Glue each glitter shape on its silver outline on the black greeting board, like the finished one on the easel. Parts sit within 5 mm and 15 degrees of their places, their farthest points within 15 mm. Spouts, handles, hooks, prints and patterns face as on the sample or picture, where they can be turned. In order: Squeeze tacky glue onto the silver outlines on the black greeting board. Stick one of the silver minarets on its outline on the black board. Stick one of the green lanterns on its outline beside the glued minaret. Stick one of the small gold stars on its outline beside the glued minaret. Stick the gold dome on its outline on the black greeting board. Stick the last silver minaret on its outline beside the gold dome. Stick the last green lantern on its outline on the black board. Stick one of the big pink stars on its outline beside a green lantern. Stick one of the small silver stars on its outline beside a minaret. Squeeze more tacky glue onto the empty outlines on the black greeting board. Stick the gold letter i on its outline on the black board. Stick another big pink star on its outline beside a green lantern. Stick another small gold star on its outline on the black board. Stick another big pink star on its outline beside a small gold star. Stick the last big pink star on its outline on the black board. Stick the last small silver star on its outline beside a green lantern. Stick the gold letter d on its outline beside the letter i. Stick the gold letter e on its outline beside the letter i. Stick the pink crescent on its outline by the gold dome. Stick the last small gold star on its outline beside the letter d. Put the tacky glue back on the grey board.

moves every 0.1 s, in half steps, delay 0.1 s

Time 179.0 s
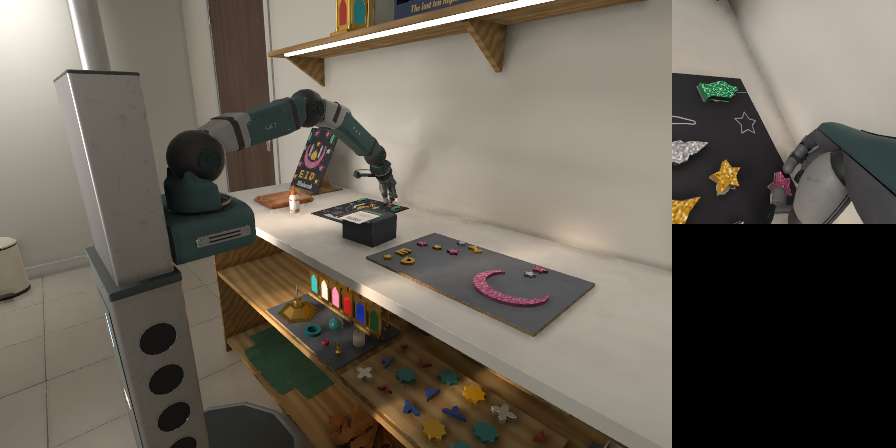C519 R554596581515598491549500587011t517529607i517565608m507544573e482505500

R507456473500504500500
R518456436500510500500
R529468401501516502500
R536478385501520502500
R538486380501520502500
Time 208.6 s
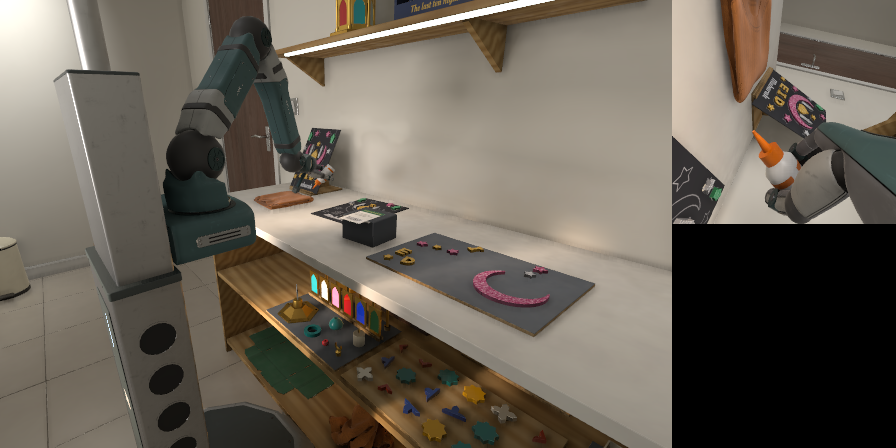C519 R496566575580544541460487591007t515534623i522555625m504556624e450464491

R516520507470480434500
R508528505475482443500
R501536502482486457500
R500540500490492476500
R500540500
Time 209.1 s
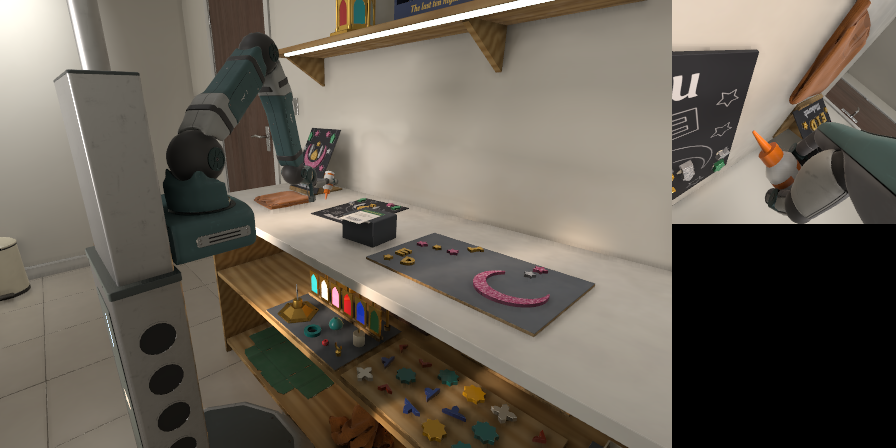C519 R499572577587510549451531581007t515534623i522555625m504555624e453472497

R500524500
R499508498
hold
hold
R498516504
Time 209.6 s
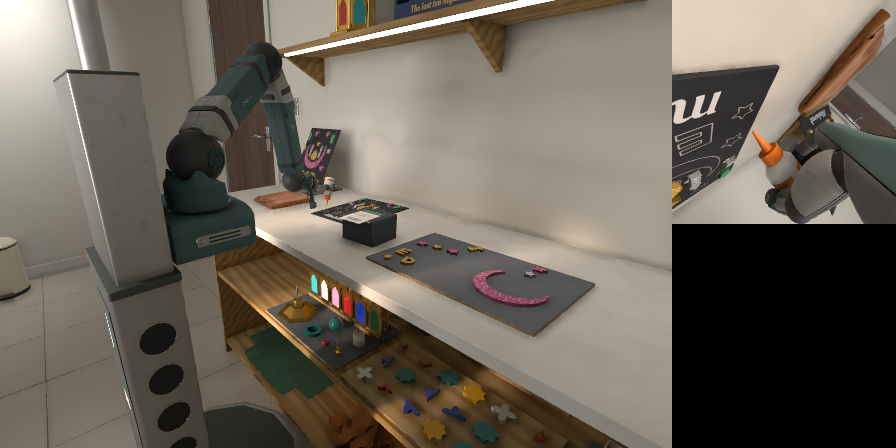C519 R499577577587509549451532581007t515534623i522555625m504555624e455476501

R494530506498498501500
R496526505
R497514502
R498506501
R500500500
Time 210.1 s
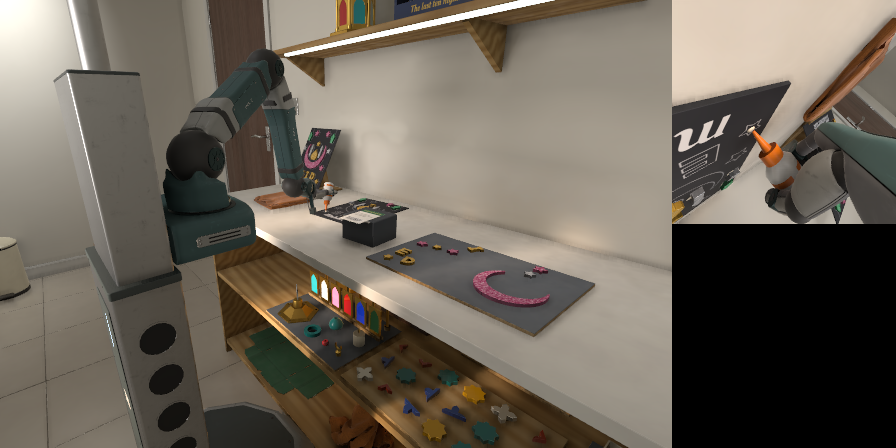C519 R498582578586510550450532580007t515534623i522555625m504555624e455480503

R500492500
R499484498
R499482498
R504482502
R523488519500502500500
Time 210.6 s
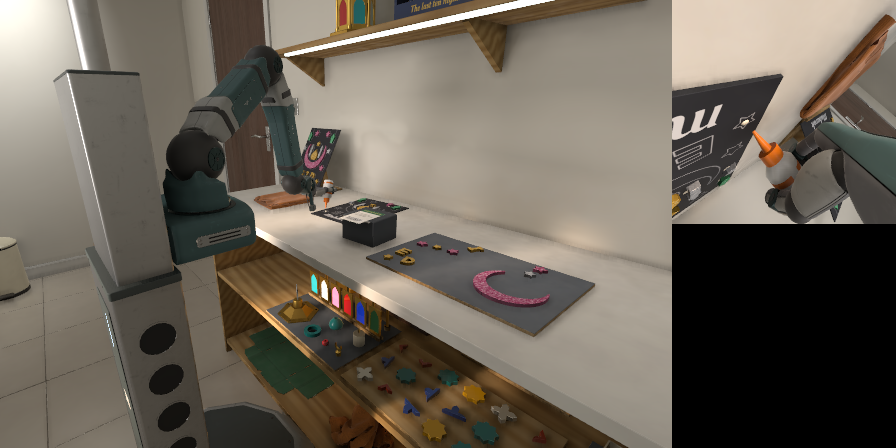C519 R498579578586510550450532580007t515534623i522555625m504555624e455478502

R545494536500504500500
R554502544500506500500
R550506540
R530512527500502500500
R513516511
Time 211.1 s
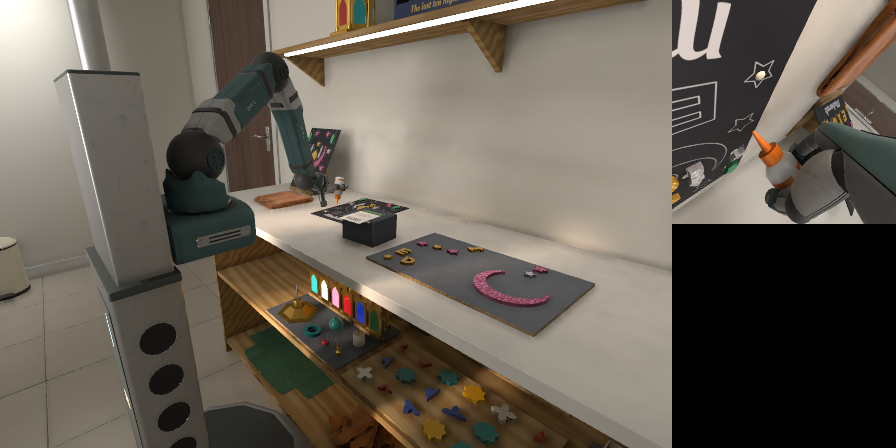C519 R510579587588509546453532582007t515534623i522555625m504555624e458482503

R504516502500500500500
R500512500
hold
hold
R500492500
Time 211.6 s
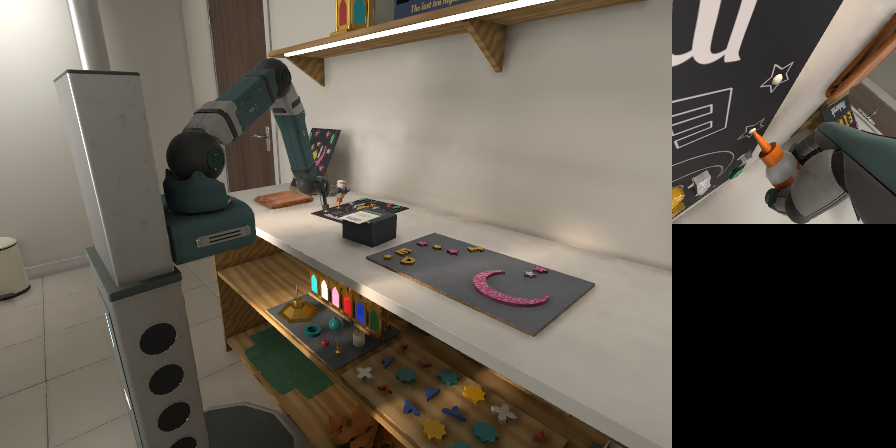C519 R510582588588509546454533582007t515534623i522555625m504555624e459485505

R500484500
R500480500t503510497i499491497m500498499
R500482500
hold
R500496500
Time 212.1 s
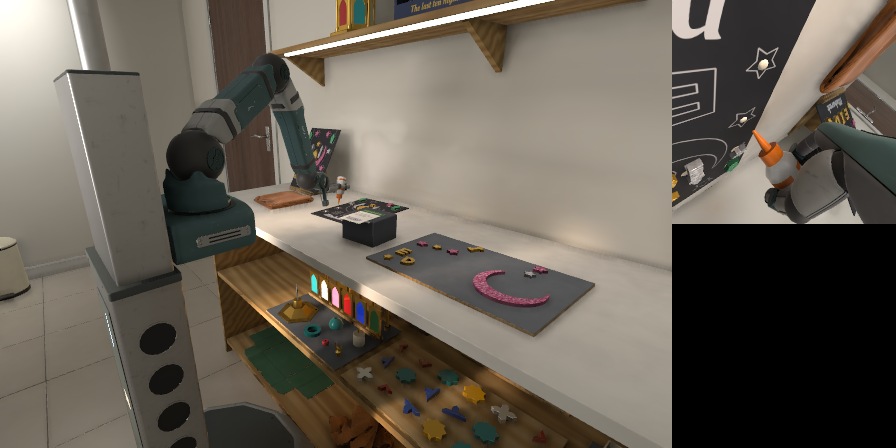C519 R510578588588509546454533582007t516534623i522556625m504555624e459483504

hold
hold
R497498472500502500500
R493498446
R493500437500504500500
R493506441501504502500
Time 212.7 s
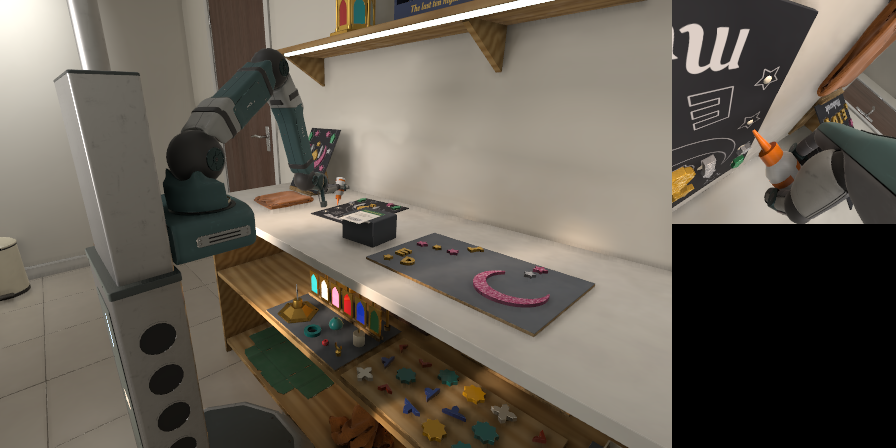C519 R509578581589509545455533583007t516534623i522556625m504555624e459480502

R496514463
R501518483
R503516493
R502512499
R502506499500500500500
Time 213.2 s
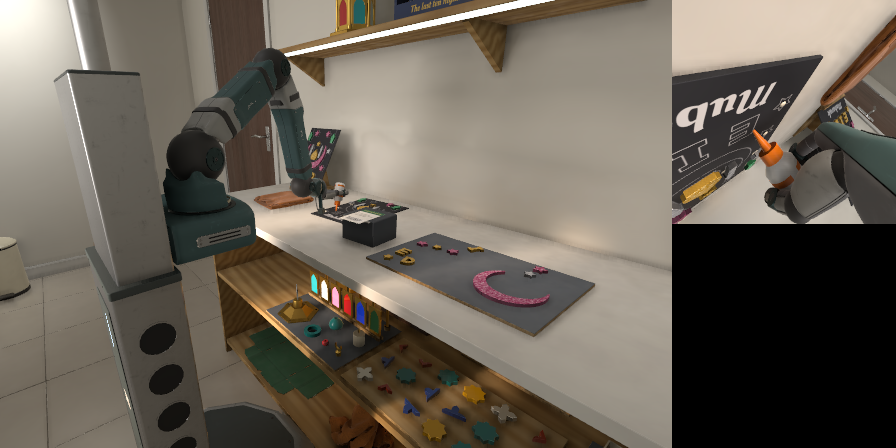C519 R508582574590510543456532584007t516534623i522556625m504555624e460480501

hold
R500492500
R500486500
R500482500
R506482494500502500500t501510497i499490496
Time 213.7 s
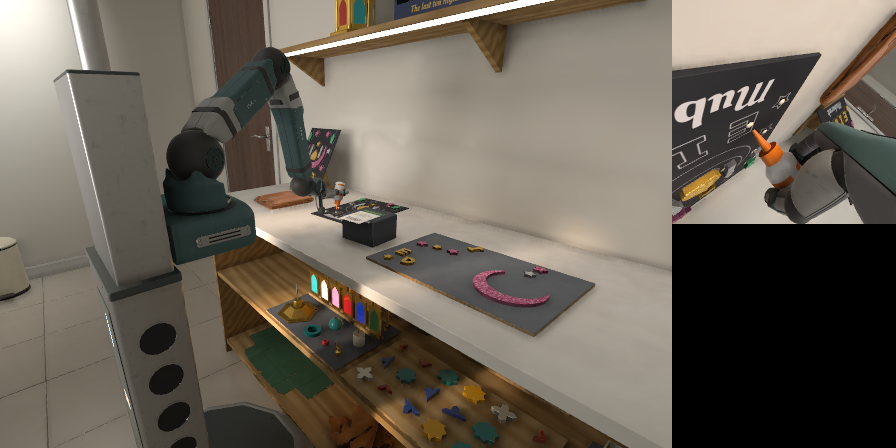C519 R508580574590510543456532584007t516534623i521556625m504555624e460479501

R533490466500508500500
R557502440500514500500
R547510454500512500500
R521516481
R506516494
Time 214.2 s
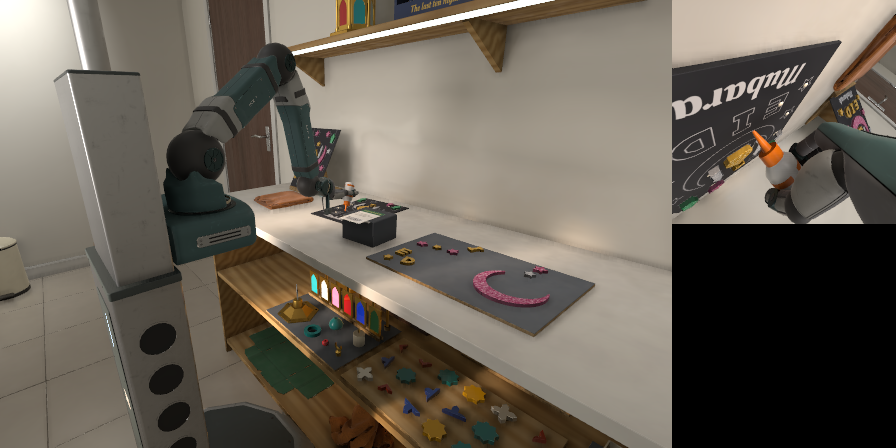C519 R517580564593510536463532587006t516533623i521554624m504555624e464478497

R501512497
R502506499
hold
R500492500
R499484498
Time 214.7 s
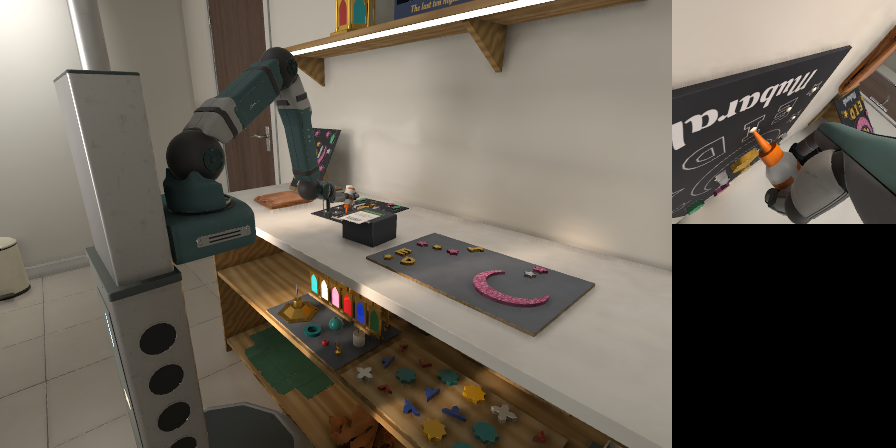C519 R518582564593510536463532587006t516533623i521554624m504555624e465480498

R499482498
R503484498
R522492478500506500500
R539500460500510500500
R532508467502508499500
